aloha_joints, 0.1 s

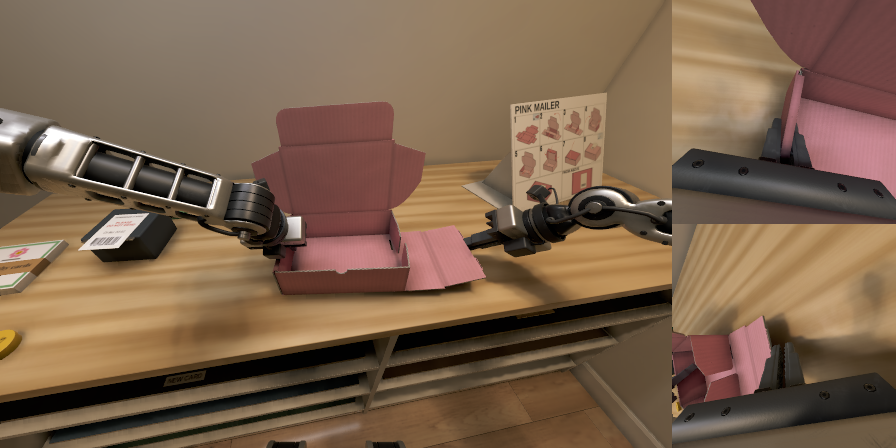R joints 106 76 -121 106 -73 39 27, 479 -298 45, 42 45 -79, -2 -86 -50, 5. L joints 109 32 -125 115 -119 55 97, 482 107 35, 50 -7 -86, 0 -100 8, 9. Torso joints 319. Base. Head 0 40. Camera 124 0 402, 76 0 -64, 0 -100 0
[1.911, 0.552, -2.175, 2.008, -2.079, 0.967, 1.692, 0.08, 1.853, 1.324, -2.115, 1.844, -1.271, 0.674, 0.463, 0.05, 0.319, 0.000, 0.000, 0.000, 0.001, 0.701]

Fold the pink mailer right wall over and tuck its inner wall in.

[1.909, 0.525, -2.173, 1.998, -2.072, 0.985, 1.698, 0.06, 1.828, 1.296, -2.050, 1.792, -1.051, 0.741, 0.342, 0.41, 0.319, 0.000, 0.000, 0.000, 0.000, 0.701]
